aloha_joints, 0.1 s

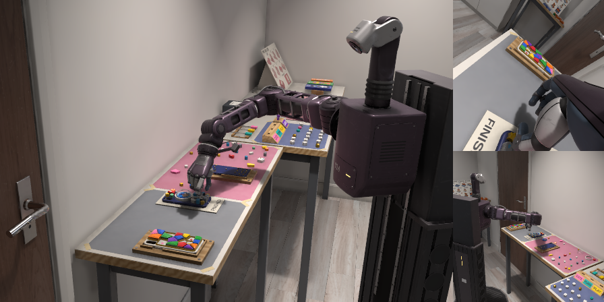R joints 74 78 -88 110 100 -45 -29, 439 -257 879, 0 1 -100, 59 80 1, 17, tips 14 19 91, 14 60 92, 6 36 62, -8 34 55, -18 33 50. Torso joints 625. Base. Camera 703 1043 1500, -23 -91 -34, -97 24 3
[1.298, 1.354, -1.534, 1.920, 1.740, -0.779, -0.508, 0.21, 0.014, 0.019, 0.091, 0.014, 0.060, 0.092, 0.006, 0.036, 0.062, -0.008, 0.034, 0.055, -0.018, 0.033, 0.050, 0.625, 0.000, 0.000, 0.000]

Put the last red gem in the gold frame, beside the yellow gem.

[1.261, 1.514, -1.524, 1.929, 1.730, -0.730, -0.447, 0.21, 0.014, 0.018, 0.091, 0.014, 0.059, 0.092, 0.006, 0.036, 0.062, -0.008, 0.034, 0.055, -0.018, 0.033, 0.049, 0.625, 0.000, 0.000, 0.000]
